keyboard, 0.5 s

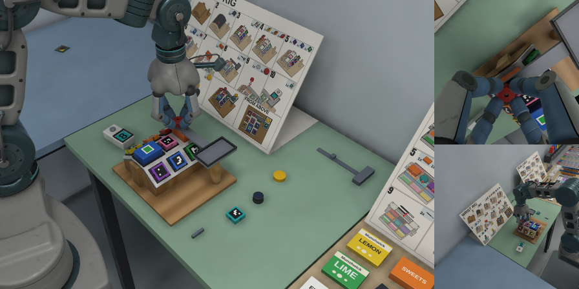R -95 629 778, 1 100 0, -66 0 -76, 20, tips 0 -20 156, 19 0 157, 0 19 157, -19 0 156. Base. Camera 747, -1 67 74, 100 1 0

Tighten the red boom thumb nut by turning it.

> z13 thumb 0 -14 3 index 22 2 7 middle 0 20 7 ring -21 2 7
